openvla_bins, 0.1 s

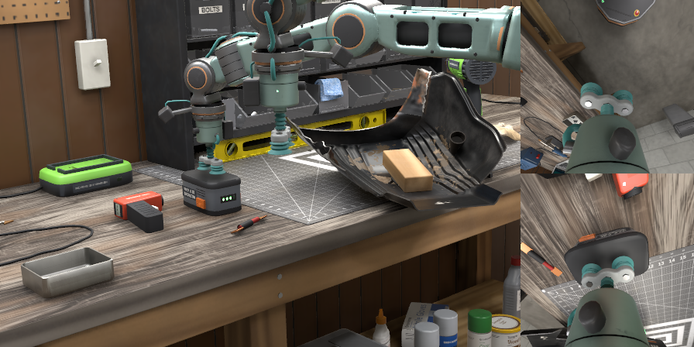R -98 -6 1670, 3 97 24, -56 -18 81, 40. L 29 -34 1138, 4 97 24, -11 24 -96, 40. Camera 462, -4 -97 -24

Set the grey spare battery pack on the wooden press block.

128 132 128 128 128 128 0 128 128 128 128 128 128 255
